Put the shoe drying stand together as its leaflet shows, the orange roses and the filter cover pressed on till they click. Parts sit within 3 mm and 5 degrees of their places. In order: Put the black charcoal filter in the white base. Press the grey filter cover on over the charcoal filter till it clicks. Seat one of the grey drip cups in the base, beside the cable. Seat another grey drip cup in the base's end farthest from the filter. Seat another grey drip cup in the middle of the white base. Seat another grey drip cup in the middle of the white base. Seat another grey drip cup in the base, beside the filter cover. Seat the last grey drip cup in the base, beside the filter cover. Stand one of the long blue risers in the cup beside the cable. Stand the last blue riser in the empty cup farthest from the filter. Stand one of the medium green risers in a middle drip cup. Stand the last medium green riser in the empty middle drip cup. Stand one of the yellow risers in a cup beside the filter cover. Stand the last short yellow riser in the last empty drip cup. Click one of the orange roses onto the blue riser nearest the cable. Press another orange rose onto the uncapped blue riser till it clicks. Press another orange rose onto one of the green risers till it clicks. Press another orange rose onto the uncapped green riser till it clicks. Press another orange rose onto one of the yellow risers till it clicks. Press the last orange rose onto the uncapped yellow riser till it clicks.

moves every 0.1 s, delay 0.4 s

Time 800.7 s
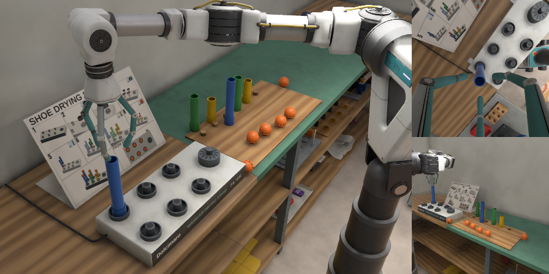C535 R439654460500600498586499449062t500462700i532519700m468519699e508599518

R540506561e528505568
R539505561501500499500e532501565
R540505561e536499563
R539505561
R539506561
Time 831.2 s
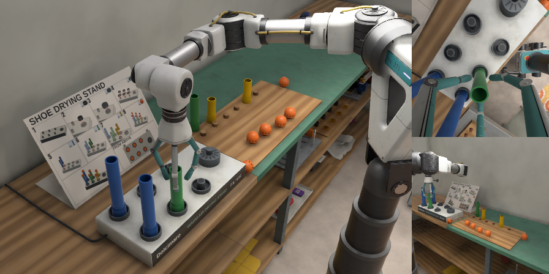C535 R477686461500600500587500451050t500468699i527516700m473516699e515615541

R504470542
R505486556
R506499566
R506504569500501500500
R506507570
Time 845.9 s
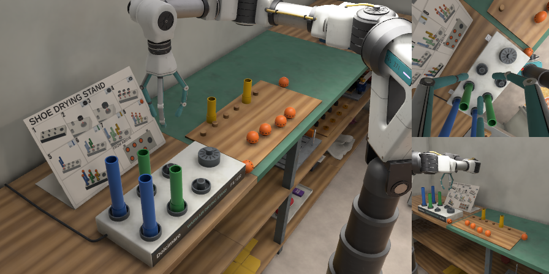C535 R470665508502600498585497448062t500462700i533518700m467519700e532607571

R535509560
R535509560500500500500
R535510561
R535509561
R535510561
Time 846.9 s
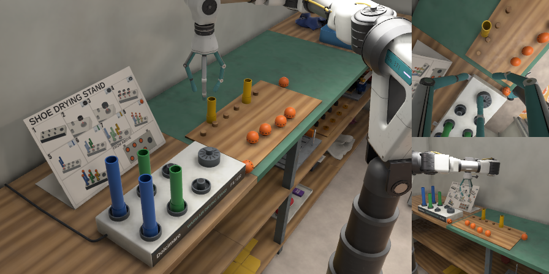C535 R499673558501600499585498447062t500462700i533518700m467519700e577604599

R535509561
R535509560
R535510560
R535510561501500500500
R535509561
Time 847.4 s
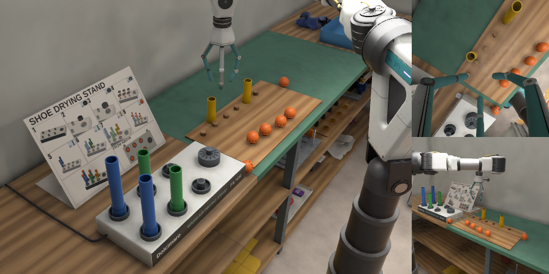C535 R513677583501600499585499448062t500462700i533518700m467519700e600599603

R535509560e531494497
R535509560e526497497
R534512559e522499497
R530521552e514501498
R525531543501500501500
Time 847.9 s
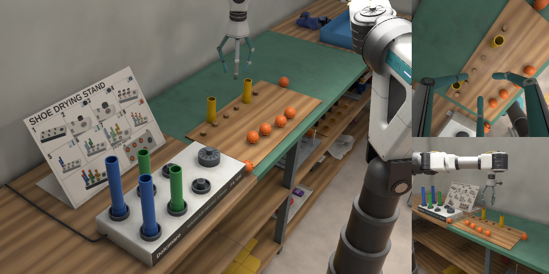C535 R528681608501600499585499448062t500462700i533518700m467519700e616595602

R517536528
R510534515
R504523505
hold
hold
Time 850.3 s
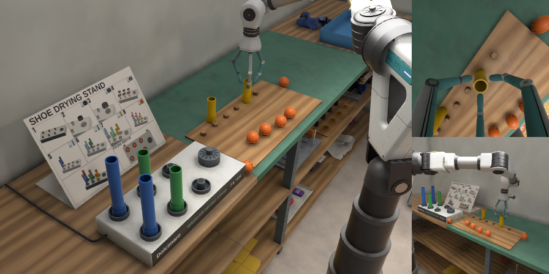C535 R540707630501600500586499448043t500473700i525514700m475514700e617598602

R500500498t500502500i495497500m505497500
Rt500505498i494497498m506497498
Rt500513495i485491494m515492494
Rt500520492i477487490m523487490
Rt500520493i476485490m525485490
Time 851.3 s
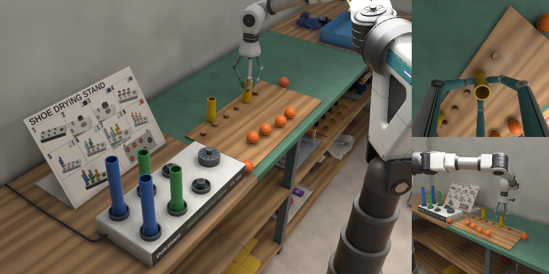C535 R540710630501600500586499448026t500484699i518511699m482511699e616598602

R501471498
R498455491
R496447480e512494498
R490450463e509495498
R486457450e504497499
R483465439e494500501
R481469435499500499500
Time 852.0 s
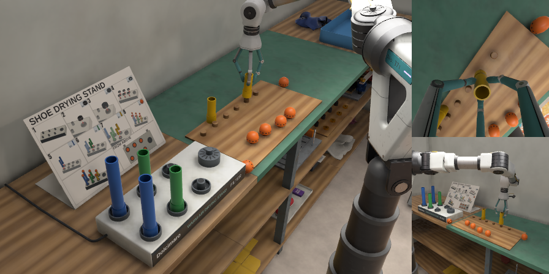C535 R540698628500600500586500448026t500484699i518511699m482511699e620596601

R480473433
R480476432499499499500
R480478432
R480480431
R480482431e464509502
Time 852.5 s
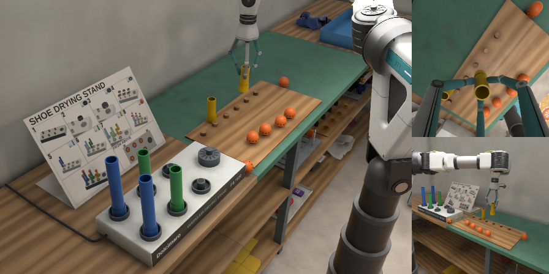C535 R532683605500600500586500448026t500484699i518511699m482511699e620595601

R480484430t500517494i476484489e461513502
R480486430
R480487429499500499500m525486490
R480490429
R480492428499499499500
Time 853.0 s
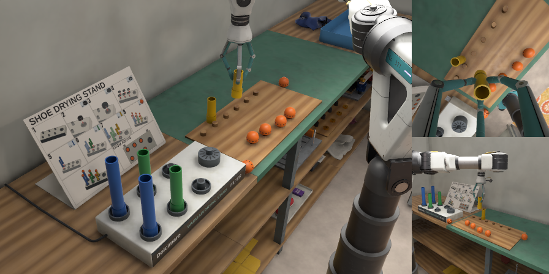C535 R523675577501600500586499449026t500483699i517511699m482511699e607597603

R480493428
R480495428
R480497428
R480499429
R480501429
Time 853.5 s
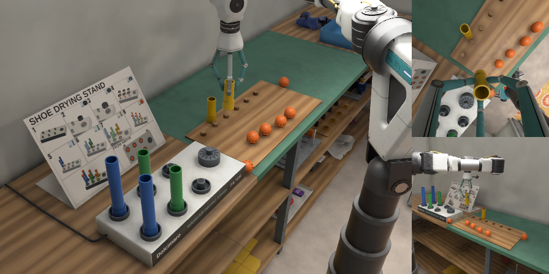C535 R514670549502600499586498450026t500483699i517511699m482511699e584602601

R480503429499500500500e439510465
R481507428e441509461
R481509429499499500500e444509457
R481512429e447510454
R481515431e451512451
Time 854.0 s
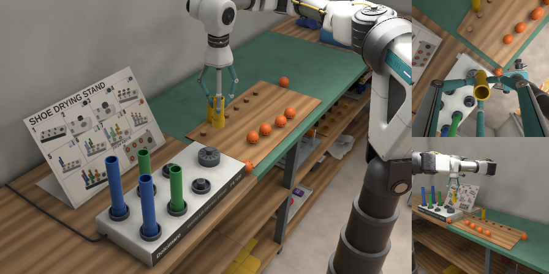C535 R504670520502600499586497450026t500483699i517511699m482511699e556608590

R483524438e460515455
R486533448e470516462
R492538465499500500500
R496536481
R500525493
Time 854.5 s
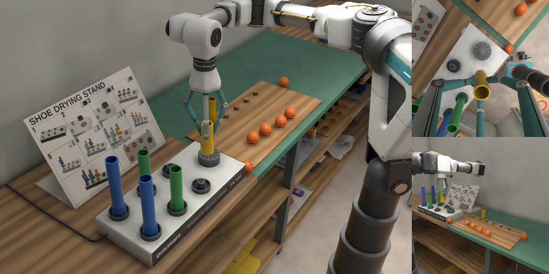C535 R495675492503600499587497451026t500483699i517511699m482511699e533612571

hold
R501505499t500517495i477484490m526487490
hold
hold
hold
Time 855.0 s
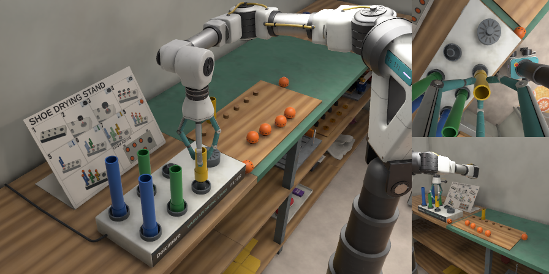C535 R493687483504600498587496451026t500483699i517511699m482511699e528618564

hold
R502500499501500500500
R502500500
Ri475486490m524486490
R502500500
hold
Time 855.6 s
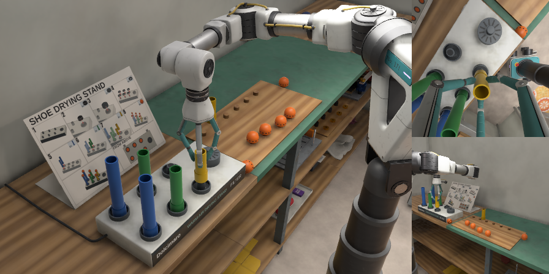C535 R492688483503600498587496451026t500483699i518510699m483511699e529618564

hold
hold
hold
R501502498500500501500
R501503498500500502500
R502505498
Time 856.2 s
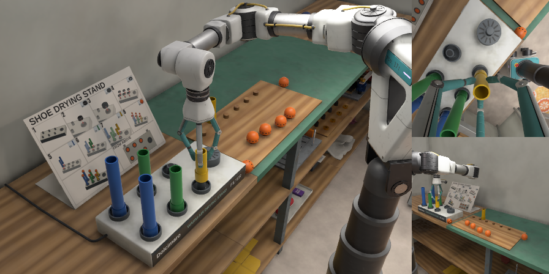C535 R493688484503600499587496451026t500483699i517510699m482510699e528618564

R502506498501500502500
R502507499
R501508499
R501508499500500500500
R501508499
R501508499
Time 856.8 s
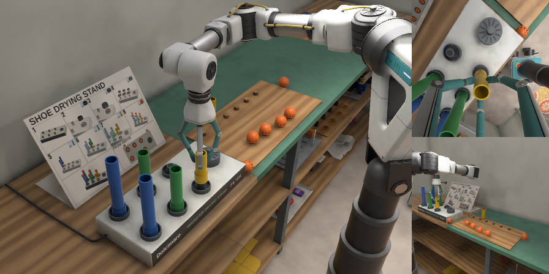C535 R493689483501600499587498451026t500483699i517510699m482510699e529618564

R501508499
R501507499
R501507499
R501507499
R501508499
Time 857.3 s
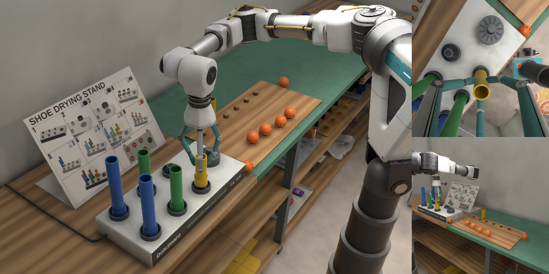C535 R493693483501600499587498451026t500483699i517510699m482510699e529620564

R502508499
R502508499
R502508499
R501507499
R501506499
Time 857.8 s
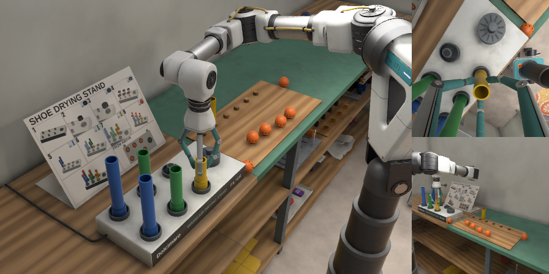C535 R493696483501600499587498451026t500483699i517510699m482510699e529621564

R501500499
hold
hold
hold
hold
hold
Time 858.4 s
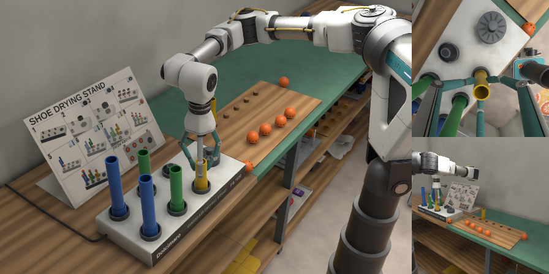C535 R493697483501600499587498451026t500483699i518510699m482510699e529622564

R501501499t500512496i483489493m518490493
Rt500504499i495497498m505497498
Rt500499500i501500500m499500500
Rt500499500i501501500m499501500
Rt500498500i501501500m499501500
Rt500498500i502501500m498501500
Rt500492500i505503500m495503500
Rt500491500i506503500m494504500
Ri504502500m496502500
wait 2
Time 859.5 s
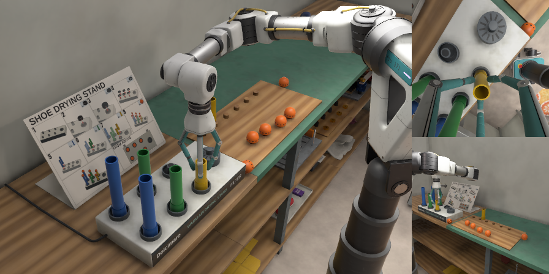C535 R493697483501600499587498451036t500477699i522513699m478513699e529622564

hold
R501487499t500496500i503502500m497502500
R501472500t500491500i507504500m493504500
R501453501i507504500
R502444504t500496500
R503447516
R504459531
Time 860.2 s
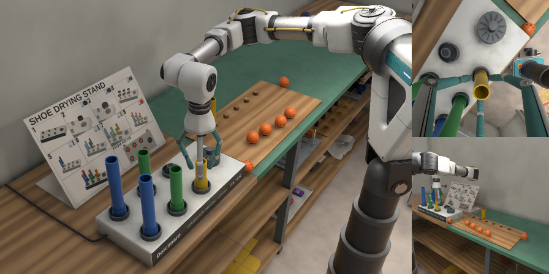C535 R493695483501600499587498450050t500468699i527516699m473516699e529620564

R505478549
R506493561
R506503568500501500500
R507507570
R507507570
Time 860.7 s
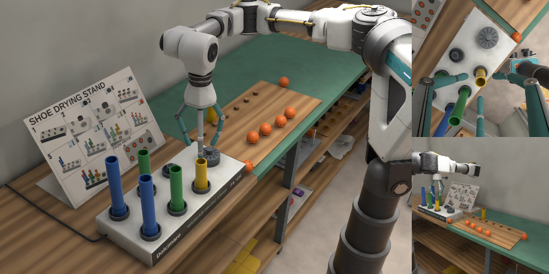C535 R493675489501600499587499450063t500462699i533519699m468519699e533612571

R507507570
R507507570501501500500
R506507570
R506508571
R506507571
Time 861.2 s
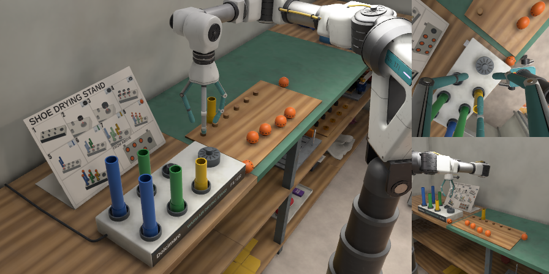C535 R496676517501600498586498450063t500462699i533519699m468519699e553610588

R507507571
R507507570501501501500
R507507570
R506508570
R506508571
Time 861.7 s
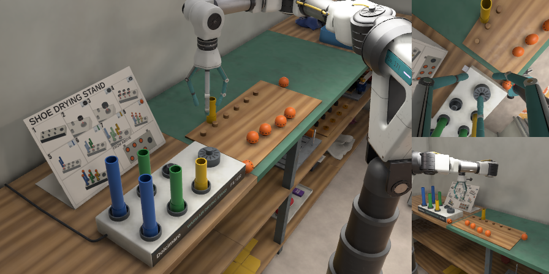C535 R499679547501600499586498449063t500462699i533519699m468519699e573606598

R506510569
R506519562
R506529550
R504535533
R503533518
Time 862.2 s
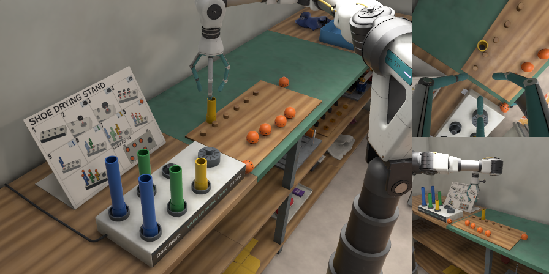C535 R501682576500600499586499448063t500462699i533519699m468519699e587602602

R502523506
hold
hold
hold
hold
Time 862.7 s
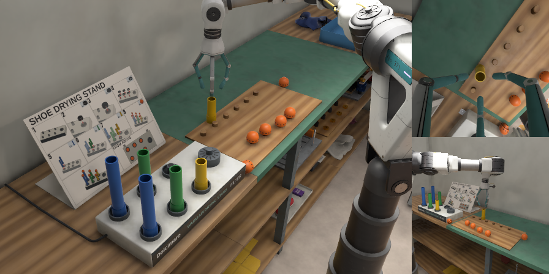C535 R503694593501600499586499448063t500462699i533519699m468519699e590602602

R501510499500501500500t500505500i496498500m504498500
R501520499
R501530499t500505500i496498500m504498500
R501533499t500505500i496497500m504498500
R501531498t500505500i496497500m504498500
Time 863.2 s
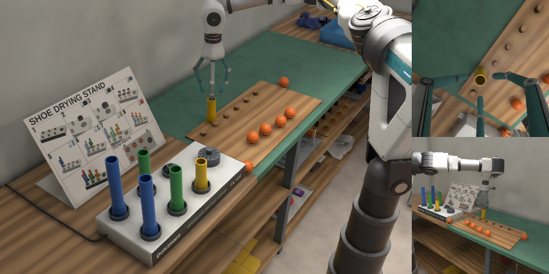C535 R503696593500600499586500448061t500463699i532519699m468518699e590602602

R501526498t500505500i496497500m504498500
R501516499t500505500i496498500m504498500
Rt500505500i496498500m504498500
Rt500504500i496498500m504498500
Rt500504500i496498500m504498500
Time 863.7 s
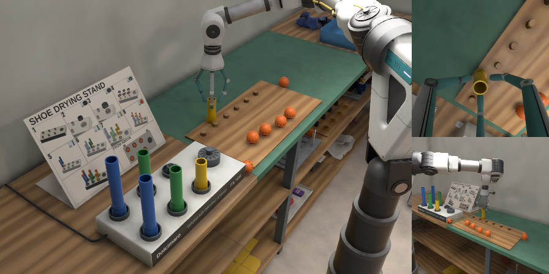C535 R503708593501600499585499448045t500472699i526514699m475515699e587605601

Rt500504500i496498500m504498500
Rt500504500i496498500m503497500
Rt500505500i496498500m503497500
Rt500503499i497498499m503498499
Rt500510497i488493496m513493496
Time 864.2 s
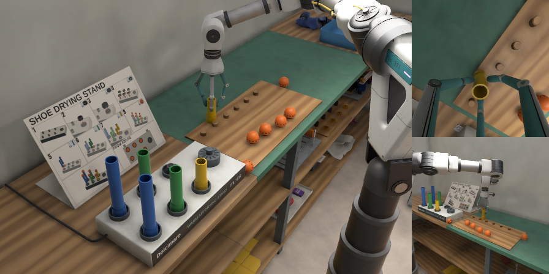C535 R503710593500600499585499448031t500479699i519511699m481512699e586605601

Rt500516494i479487492m522488492
Rt500519493i476486490m524486490
hold
Rt500517494i476486490m523485490
hold
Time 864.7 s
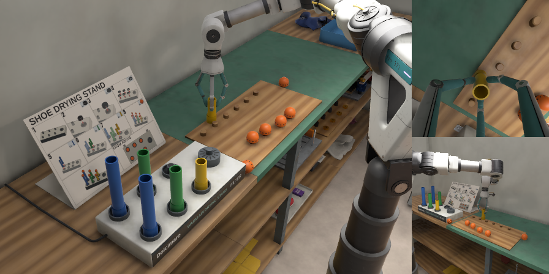C535 R503710593500600499585499448027t500482699i518510699m483511699e586605601

hold
R501487499
R501474498
R498459493
R495454486
R488458471500501500500
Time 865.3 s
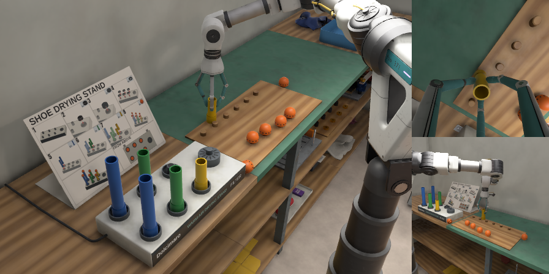C535 R503709593500600499585499448026t500482698i517510699m483511699e586605601

R480467457
R475477444
R473483439
R474487437500500499500
R475488436
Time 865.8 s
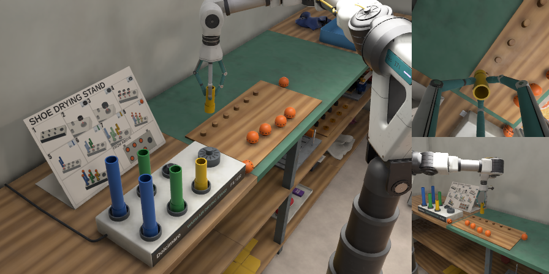C535 R499693586500600499585500447026t500482698i517510699m483511699e586604601

R476488436500501499500
R477488435e455511479
R478487435
R480487434
R481487434
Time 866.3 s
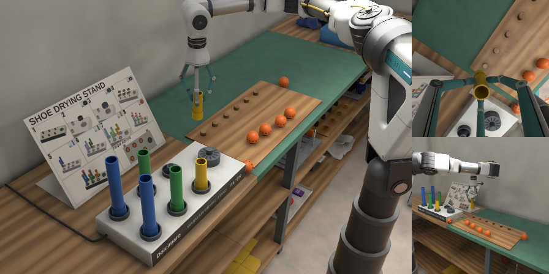C535 R488687561501600499585499447026t500482698i517510699m483511699e569610596

R482488434
R483488434499501500500
R484488433
R486489433
R487492434
